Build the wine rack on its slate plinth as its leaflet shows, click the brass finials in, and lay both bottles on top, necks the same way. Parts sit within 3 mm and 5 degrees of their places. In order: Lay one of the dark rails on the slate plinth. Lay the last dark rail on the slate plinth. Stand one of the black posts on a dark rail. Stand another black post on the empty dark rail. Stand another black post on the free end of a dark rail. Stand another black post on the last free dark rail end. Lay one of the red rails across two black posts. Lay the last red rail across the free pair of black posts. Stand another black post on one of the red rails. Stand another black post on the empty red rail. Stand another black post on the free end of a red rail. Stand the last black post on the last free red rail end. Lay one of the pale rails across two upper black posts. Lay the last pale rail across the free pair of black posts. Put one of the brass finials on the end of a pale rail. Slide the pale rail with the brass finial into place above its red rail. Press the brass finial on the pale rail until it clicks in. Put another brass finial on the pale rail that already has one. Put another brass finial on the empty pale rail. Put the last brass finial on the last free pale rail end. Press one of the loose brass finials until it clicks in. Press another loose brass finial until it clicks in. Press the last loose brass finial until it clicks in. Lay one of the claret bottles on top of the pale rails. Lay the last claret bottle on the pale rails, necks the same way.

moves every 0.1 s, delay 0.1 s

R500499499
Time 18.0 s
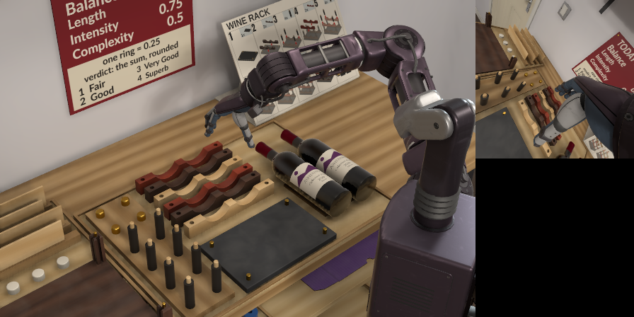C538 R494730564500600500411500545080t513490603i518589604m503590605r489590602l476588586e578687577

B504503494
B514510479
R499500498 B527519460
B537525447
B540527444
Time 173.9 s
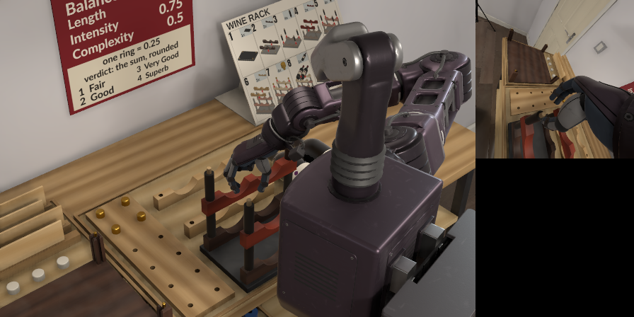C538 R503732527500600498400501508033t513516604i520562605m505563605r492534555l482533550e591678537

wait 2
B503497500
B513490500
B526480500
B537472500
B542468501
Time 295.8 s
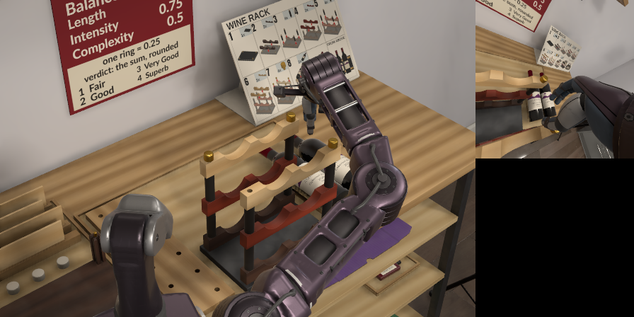C538 R530722567501600499505501600033t513516604i520562605m506563605r491534552l482533547e552699485

R439508506500496500500r500500502l500500501
R439508505500496500500l500500501
R440508505500496500500r500500502l500500501
R440508506500495501500l500500501
R440507506500495501500l501500501
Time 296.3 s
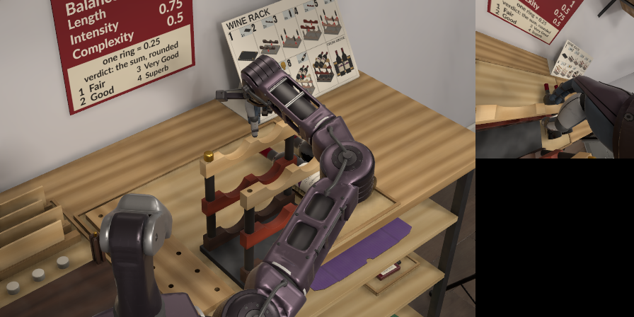C538 R501727570501600499498501600033t513516604i520562605m506563605r491534555l482533549e538694493

R440507506501496501500
R440508506501496500500l501500501
R440509506501496500500l500500501
R440510506500496500500
R441513506500496501500
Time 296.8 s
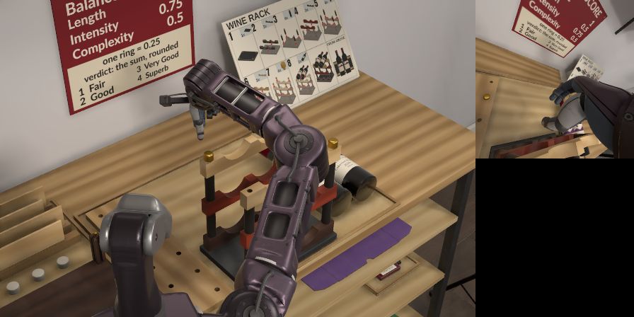C538 R472731573501600499491501600033t513516604i520562605m506563605r491534556l482533550e518694501

R442518505500496501500
R446525505501496500500
R452532504501497500500
R461542504501497500500
R471550502
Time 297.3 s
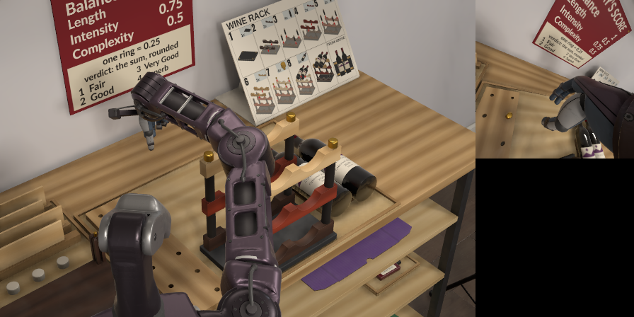C538 R446743576500600499485501599033t513516604i520562605m506563605r491534556l482533550e496701505

R484556501e484526504
R493558499
R498559499
R500558498
R500551499
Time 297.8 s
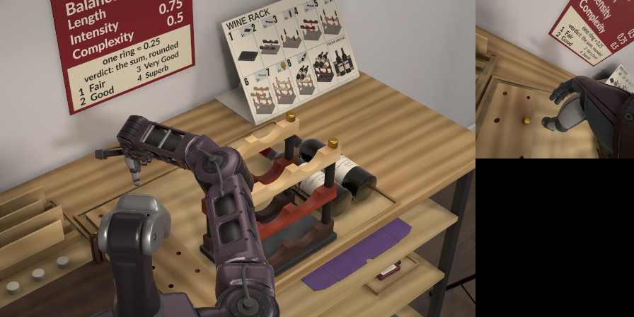C538 R440770577501600499484501599033t513516604i520562605m506563605r491534556l482533550e491715507

R499543498
R499530499
R500519498
R500509499
R500503498500499500500
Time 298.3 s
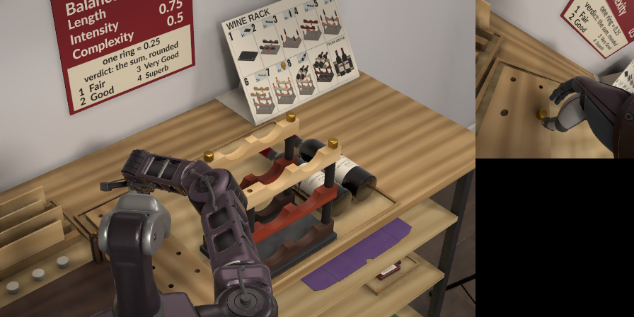C538 R440787577500600499484501599033t513516604i520562605m506563605r491534556l482533550e489724506

hold
hold
hold
R500507499501500500500
R500514499t500505500i500495500m500495500
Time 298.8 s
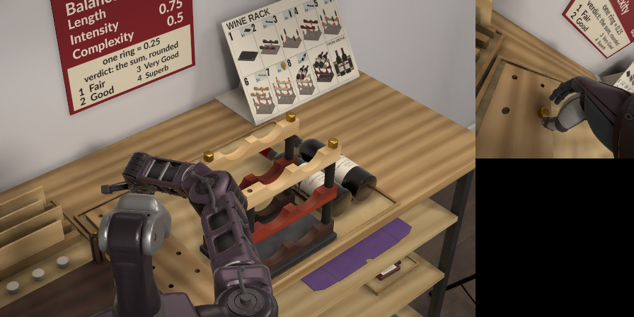C538 R440788577500600500483500599033t513516604i520562605m506563605r491534556l482533550e489724506

R500518499501501500500
R499514499t500505500i500494500m500495500
R499509499t500504500i500494500m500494500
R500503499t500504500i500494500m500495500
Rt500504500i500494500m500494500
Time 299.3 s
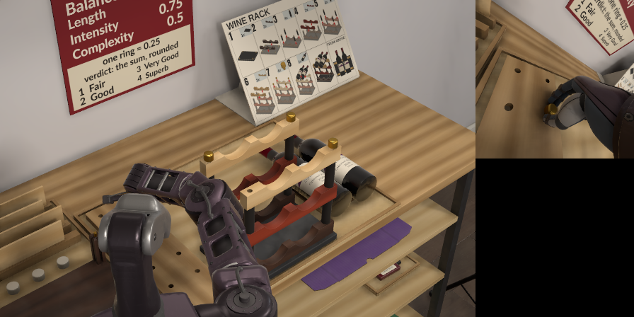C538 R440795577500600500484500599019t513523605i520554606m506555606r491534556l482533550e487728506

Rt500504500i500494500m500494500
Rt500499500i500494500m500496500
Rt500504499i500498499m499498499
Rt501511497i499497498m499496497r500500498l500500498
Rt501517495i498495497m499494496l501500498
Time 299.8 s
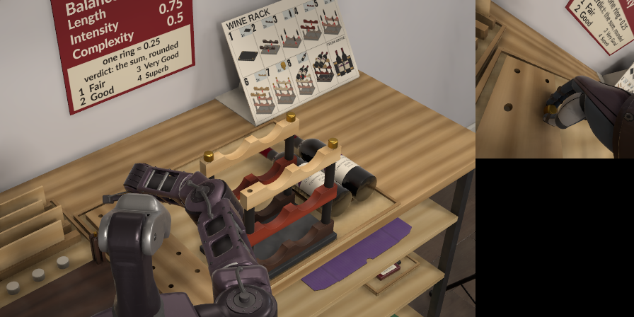C538 R440795577500600500484500599014t513524605i520550605m505552606r491534555l482533550e487728506

Ri498494498r500500497
R499495498t501515495i499493497m500492497l501501498
R499489499r500500498
R500479498r500500498l500500498
R502469497500499500500t500512496i499494498m500493497r500500498l500500498
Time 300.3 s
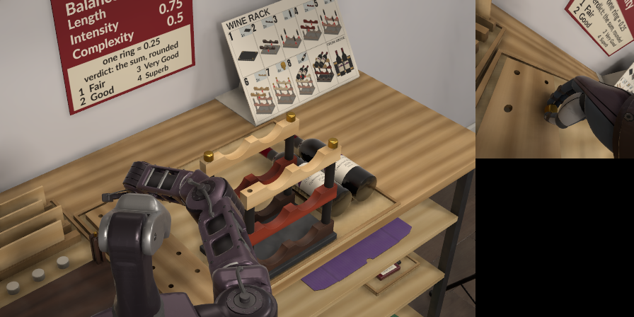C538 R440791577500600500484500599012t513526604i520549605m505552605r492534552l482534547e488726506

R506459494t500510498i499495499m500494498r500500498
R511451490500498500500r500500498l500500498
R517449485500497500500t500511497r500500498
R522449480500496500500t501513496i498494498m500493497r500501498l500501498
R525451478500495500500t501514496m499492497r500501498
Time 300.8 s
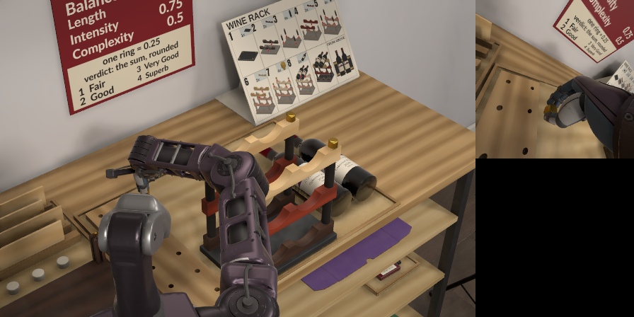C538 R447769572500600501480499598013t513525605i520549605m506552606r492534549l482534544e503710507

R526452477499495500500t501515495i498493497m499492496e542469490
R526453477499495500500r500501499l500501499e539471488
R526454476499495500500
R526453476499495500500
R527453477499495500500
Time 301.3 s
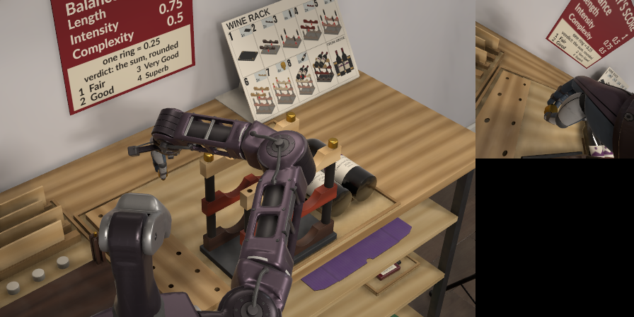C538 R459747562500600501472499596012t513525604i520549605m505552605r492535548l482535543e522697501

R526453477499495499500
R526454477500496499500
R523458479500496500500
R520463482500496500500
R515472486499497500500
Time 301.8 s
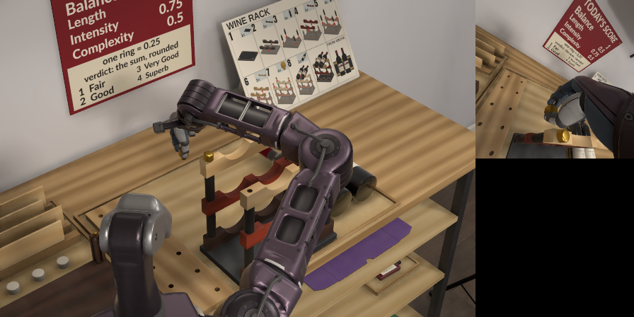C538 R471726552499600501465499594012t513525604i520549605m505552605r492535547l482535543e536692493

R510481490499498499500
R505489494
hold
hold
hold
